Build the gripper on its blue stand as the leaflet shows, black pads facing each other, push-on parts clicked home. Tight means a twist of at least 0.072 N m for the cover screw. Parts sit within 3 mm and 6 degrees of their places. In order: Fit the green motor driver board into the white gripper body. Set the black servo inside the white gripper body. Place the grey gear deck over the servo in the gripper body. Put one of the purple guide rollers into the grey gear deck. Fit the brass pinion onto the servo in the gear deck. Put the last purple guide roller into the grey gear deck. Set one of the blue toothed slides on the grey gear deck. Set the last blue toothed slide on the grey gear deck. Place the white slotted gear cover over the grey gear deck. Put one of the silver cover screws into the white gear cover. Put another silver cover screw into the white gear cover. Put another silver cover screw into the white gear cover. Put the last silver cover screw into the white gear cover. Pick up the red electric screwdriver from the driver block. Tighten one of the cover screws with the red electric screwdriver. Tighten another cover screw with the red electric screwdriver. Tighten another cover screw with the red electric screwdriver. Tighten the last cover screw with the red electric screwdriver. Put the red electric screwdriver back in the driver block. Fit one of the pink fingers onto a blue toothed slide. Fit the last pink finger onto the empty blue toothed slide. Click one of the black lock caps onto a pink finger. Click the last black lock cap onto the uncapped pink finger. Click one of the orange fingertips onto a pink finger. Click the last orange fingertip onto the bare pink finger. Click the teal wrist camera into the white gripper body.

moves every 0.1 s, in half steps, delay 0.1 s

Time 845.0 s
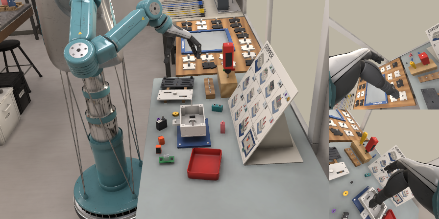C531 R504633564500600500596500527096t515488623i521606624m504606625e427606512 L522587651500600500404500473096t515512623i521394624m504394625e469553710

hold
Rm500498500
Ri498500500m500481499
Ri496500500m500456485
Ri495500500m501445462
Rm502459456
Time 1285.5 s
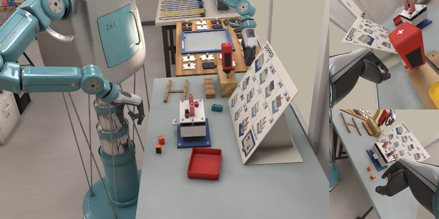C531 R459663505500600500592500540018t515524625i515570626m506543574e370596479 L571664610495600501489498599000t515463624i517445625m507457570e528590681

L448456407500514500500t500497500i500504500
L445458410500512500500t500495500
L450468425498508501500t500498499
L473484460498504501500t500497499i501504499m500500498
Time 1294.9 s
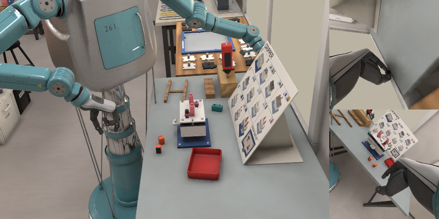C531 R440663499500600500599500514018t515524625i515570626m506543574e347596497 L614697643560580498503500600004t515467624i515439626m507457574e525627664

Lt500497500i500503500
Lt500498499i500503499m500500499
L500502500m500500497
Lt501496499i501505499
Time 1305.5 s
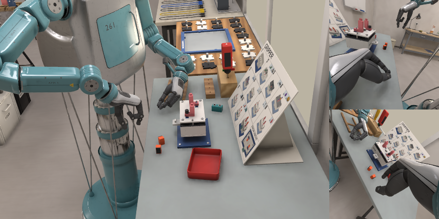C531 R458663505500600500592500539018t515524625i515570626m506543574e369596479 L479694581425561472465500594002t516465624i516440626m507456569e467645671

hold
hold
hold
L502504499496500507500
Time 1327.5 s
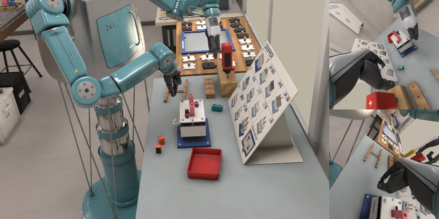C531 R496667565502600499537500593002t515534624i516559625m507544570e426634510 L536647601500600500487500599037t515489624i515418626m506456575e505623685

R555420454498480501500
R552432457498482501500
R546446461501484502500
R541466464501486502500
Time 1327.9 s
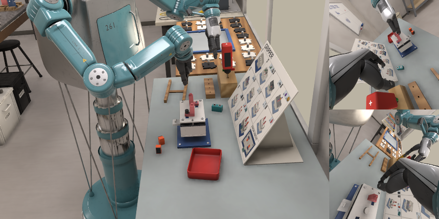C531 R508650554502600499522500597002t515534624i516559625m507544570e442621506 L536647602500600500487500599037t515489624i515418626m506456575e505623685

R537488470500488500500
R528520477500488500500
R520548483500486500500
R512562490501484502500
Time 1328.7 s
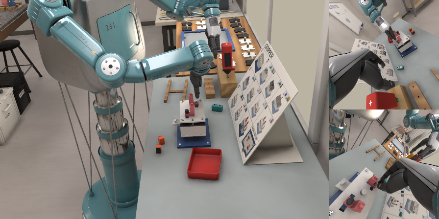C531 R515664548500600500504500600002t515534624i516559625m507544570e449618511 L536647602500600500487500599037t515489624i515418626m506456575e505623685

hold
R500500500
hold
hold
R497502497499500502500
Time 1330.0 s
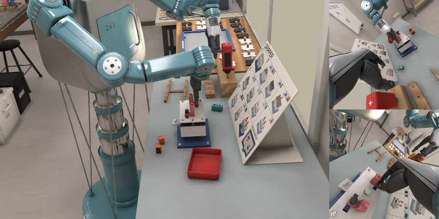C531 R514666548495600503503497600002t515534624i516559625m507544569e450618513 L536647601500600500487500599037t515489624i515418626m506456575e505623685

hold
R500500500501500502500
R500502500
R500502500501500502500
R500504500
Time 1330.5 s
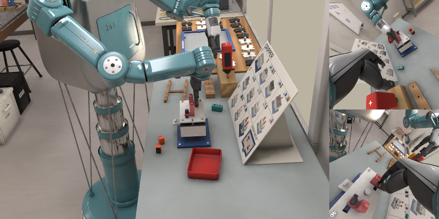C531 R514667548494600503503497600002t515534624i516559625m507544569e450617513 L536647601500600500487500599037t515489624i515418626m506456575e505623685

R500504500
R500504500
hold
hold
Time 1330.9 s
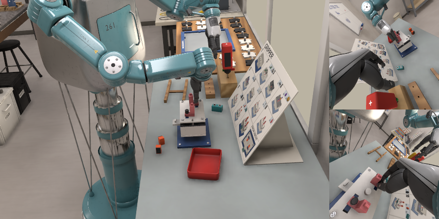C531 R514667548494600503504497600002t515534624i516559625m507544569e450618513 L536647601500600500487500599037t515489624i515418626m506456575e505623685

hold
R500504500
R500508500t501503500i500498500
Rt500501500i500499500
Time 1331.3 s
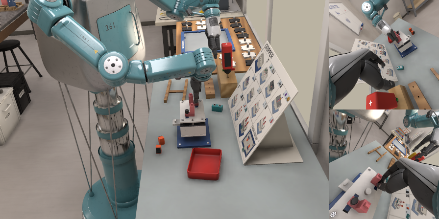C531 R514668548494600503503497600002t515534624i516559625m507544569e450618513 L536647601500600500487500599037t515489624i515418626m506456575e505623685

Rt500499500i500501500
Rt500498500
Rt500498500i500502500
Rt500497500i500503500
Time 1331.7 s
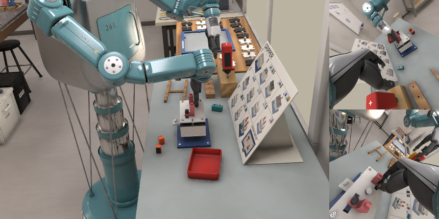C531 R514668548494600503503497600004t515533625i516561625m507544569e450618513 L536647601500600500487500599037t515489624i515418626m506456575e505623685

hold
Rm500500502
Rt500499500m500499503
hold
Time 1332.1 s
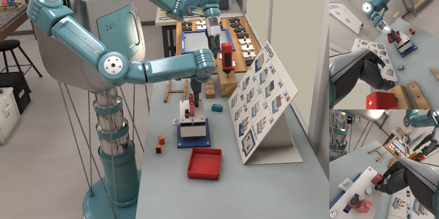C531 R514668548494600503503497600008t515530625i516563625m507543571e450618513 L536647601500600500487500599037t515489624i515418626m506456575e505623685

Rm499500502
R500494500m499500502
R500488500m500501502
R500484500
R500486500
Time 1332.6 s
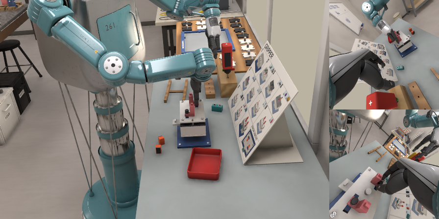C531 R514667548494600503504497600008t515530625i516564625m506543574e450617513 L536647601500600500487500599037t515489624i515418626m506456575e505623685

hold
hold
hold
R502500499
R504498499t500504500i500497500
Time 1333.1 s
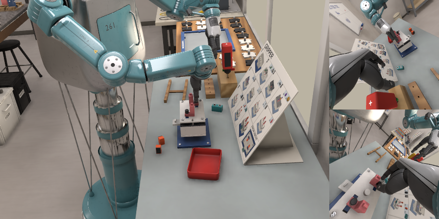C531 R514665548494600503504497600008t515530625i516564625m507544574e450617513 L536647601500600500487500599037t515489624i515418626m506456575e505623685

Rt500506500i500495500
Rt500506500i500495500
Rt500506500i500495500
Rt500505500i501495500
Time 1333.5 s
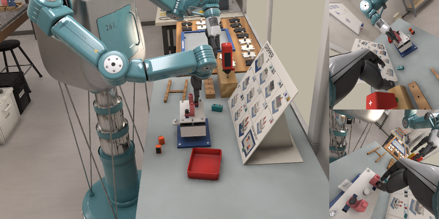C531 R514665547494600503504497600001t515536625i516559626m507544574e451617513 L536647601500600500487500599037t515489624i515418626m506456575e505623685

Rt500505500i501495500
R500502500t500505500i501494500
R500504500t500505499i500496499
R500506500t502518493i503483493m500500498
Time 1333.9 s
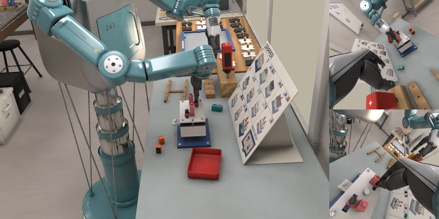C531 R514665547494600503504497600000t515541625i517554626m507544574e451617513 L536647601500600500487500599037t515489624i515418626m506456575e505623685

R500510500t504531485i506470484m500500497
R500514500t505539477i507463476m500500497
R498518501t505535481i506466479m500500497
R498524499t506536479i507465478m500500497
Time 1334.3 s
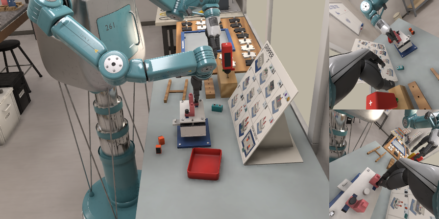C531 R515666548494600503504497600000t514544624i517552625m507544571e451617513 L536646602500600500487500599037t515489624i515418626m506456575e505623685

R498524499m500500497
Rt507537478i508464477m500500497
Rt507538477i508463476m500500497
Rm500500497
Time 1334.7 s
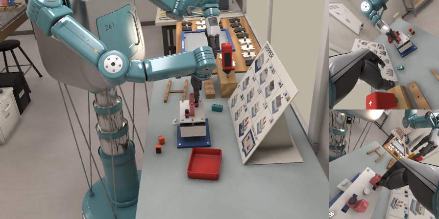C531 R515666548495600504503497600000t514544624i517552625m507544567e451617513 L536647602500600500487500599037t515489624i515418626m506456575e505623685

R498522499t506536479i507465478m500500497
R498514499t505529485i506471484m500500497
R498506499t504522490i504478489
R499500498t503515494i503484493m500501498
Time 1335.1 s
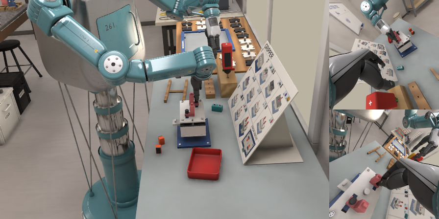C531 R515666548494600503503497600000t514544624i517552625m507544564e451617513 L536647602500600500487500599037t515489624i515418626m506456575e505623685

R500496500t503513495i502486494
R500494500t503506497i502493497m500500502
Rt502494499i500505499m500499508
Rt502485500i499513500m500499507
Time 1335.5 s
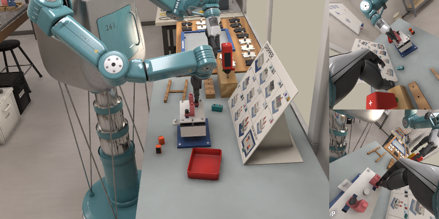C531 R515665548494600503503497600000t514542624i517553625m507544565e451617513 L536647601500600500487500599037t515489624i515418626m506456575e505623685

Rt501485501i498513501m499500508
Rt500489501
Ri499504500m500499503
Rm500500502
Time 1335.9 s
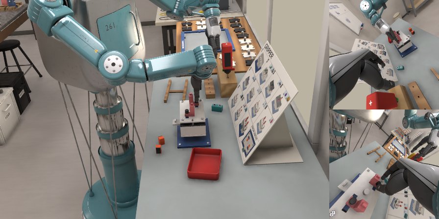C531 R515665548494600503504497600012t515528624i515566626m506544573e451617513 L536647601500600500487500599037t515489624i515418626m506456575e505623685

hold
hold
R500502500
R498508501
R496516501
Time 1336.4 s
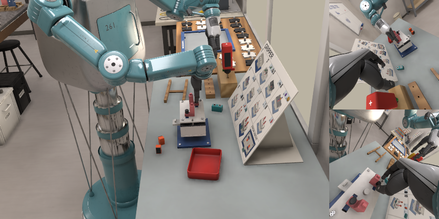C531 R514666548494600503504497600013t515527624i515566625m506544574e451617513 L536647601500600500487500599037t515489624i515418626m506456575e505623685

R498516501
R500512500
R500508500
hold
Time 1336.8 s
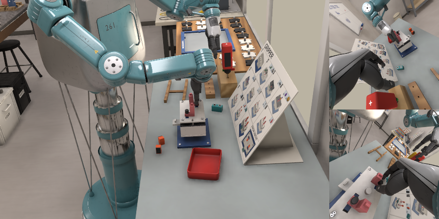C531 R514669548494600503504497600013t515527624i515566625m506544574e450618514 L536647601500600500487500599037t515489624i515418626m506456575e505623685

hold
Rt500503500i500497500
Rt500506500i500495500
hold
Rt500505500i501495500
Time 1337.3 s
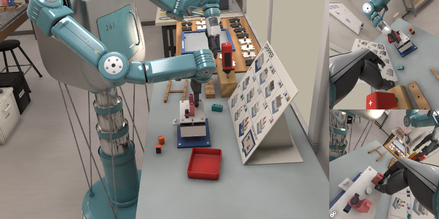C531 R514669548494600503503497600006t515532624i515562625m506544574e450618514 L536647601500600500487500599037t515489624i515418626m506456575e505623685

Rt500504500i501495500
Rt500504500i501495500
Rt500501500i500498500
Rt500504498i500496498m500500498
Rm500500497
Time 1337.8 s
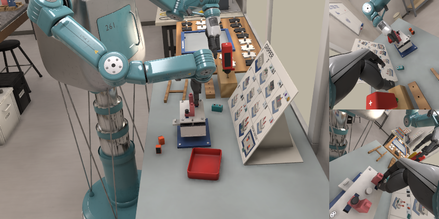C531 R514669548494600503504497600003t516534625i516559626m506544574e450618514 L536647601500600500487500599037t515489624i515418626m506456575e505623685

Rt500506499i501494499m500500497
Rt500506499i501495499m500500497
Rm500500497
hold
Rt500507498i501493498m500500498
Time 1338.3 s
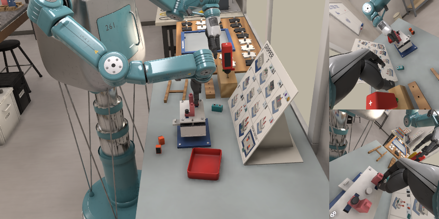C531 R514669548494600503504497600002t516534625i516559626m506544569e450618514 L536647601500600500487500599037t515489624i515418626m506456575e505623685

R500498500t500509497i501491497m500500497
Rm500500497
R500496500m500500497
R500494500m500500497
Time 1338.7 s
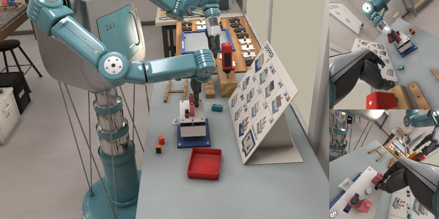C531 R514668548494600503504497600001t515535624i516558626m506544566e450618514 L536647601500600500487500599037t515489624i515418626m506456575e505623685

R500494500m500500497
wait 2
R500498500
Rt501507498i501493498m500501499
Rt500502499i500498499m500501500
Rt500499500i500501500m500500501
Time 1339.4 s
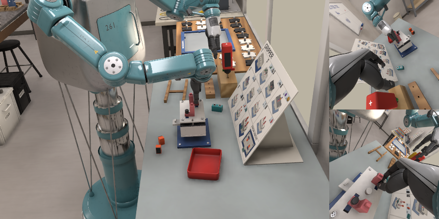C531 R514668548494600503504497600002t515534624i516559626m506545563e450618513 L536647601500600500487500599037t515489624i515418626m506456575e505623685

Rt500499500i500501500m500499501
Rt500498500i500502500m500499500
Rt500498500i500502500
Rt500496500i499504500
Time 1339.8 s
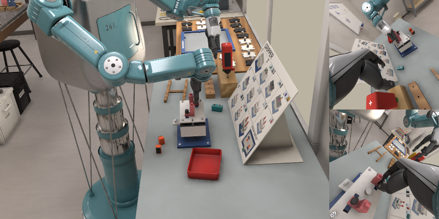C531 R514668548494600503504497600005t515532624i516561626m506544564e450618513 L536647601500600500487500599037t515489624i515418626m506456575e505623685

R500502500t500498500m500499503
Rm500499507
hold
hold
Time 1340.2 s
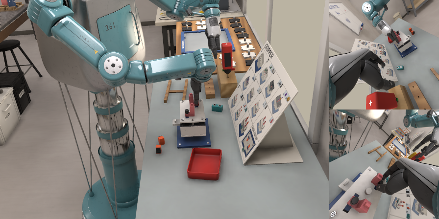C531 R514668548494600503504497600008t515530624i515564626m507543569e450618514 L536647601500600500487500599037t515489624i515418626m506456575e505623685

Rm500500502
Rm500500502
Rm500500502
Rm500500502
R500496500m500500502
R500478500500502500500
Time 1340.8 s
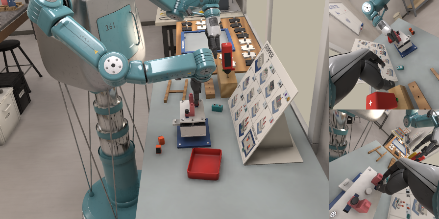C531 R514668548494600503503497600008t515530624i515564626m507543572e450618514 L536647601500600500487500599037t515489624i515418626m506456575e505623685

R499456498500506500500t500498500i500501500m500501502
R497438497500516500500t500493500i500506500
R491430497500526500500
R478432490500532500500
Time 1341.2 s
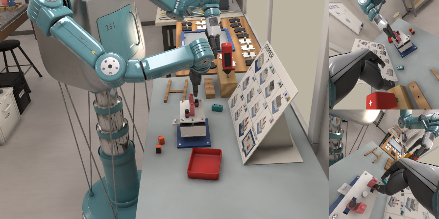C531 R513656547495600503515497599016t515525624i515569626m507544575e447617509 L536647601500600500487500599037t515489624i515418626m506456575e505623685

R468440483500532500500
R454464474500530500500
R444492469500530500500
R437518465500532500500
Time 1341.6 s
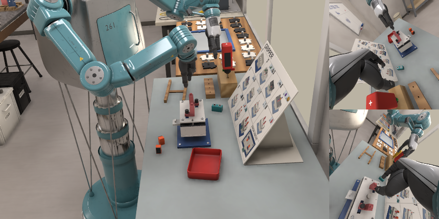C531 R506647543496600504535498594019t515523624i515570626m507544575e439620502 L536647602500600500487500599037t515489624i515418626m506456575e505623685

R436536463498536501500
R441550464498536501500
R448558466500536500500
R452564467498536501500
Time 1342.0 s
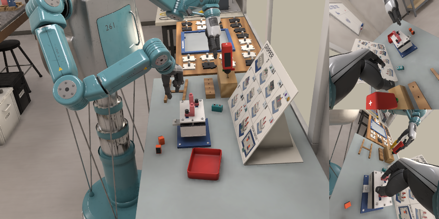C531 R491657535498600504561498579019t515523624i515570626m507544575e414627495 L536647601500600500487500599037t515489624i515418626m506456575e505623685

R455566470498536499500
R460570473498536499500
R465572475498536499500
R473570479496534499500
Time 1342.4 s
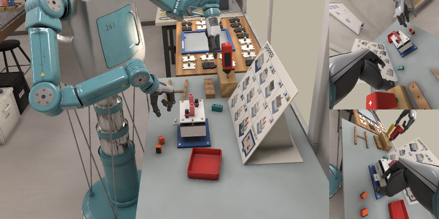C531 R482672529499600503580499560019t515523624i515570626m507544575e396631496 L536647601500600500487500599037t515489624i515418626m506456575e505623685

R480566483496530499500
R488558487496526499500
R492550494498522499500
R498542499498514499500
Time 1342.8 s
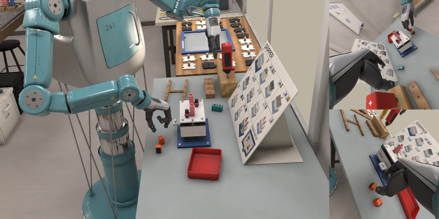C531 R479685526500600501590500543019t515523624i515570626m507544575e388634501 L536647601500600500487500599037t515489624i515418626m506456575e505623685

R500532500
R500518500
R500506500500500500500
hold
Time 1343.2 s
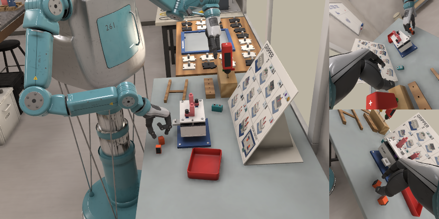C531 R479689526500600500591500541019t515523624i515570626m507544575e388635503 L536647601500600500487500599037t515489624i515418626m506456575e505623685

R500500500
R500504500
R500518500
R500532500500502500500
R501528502
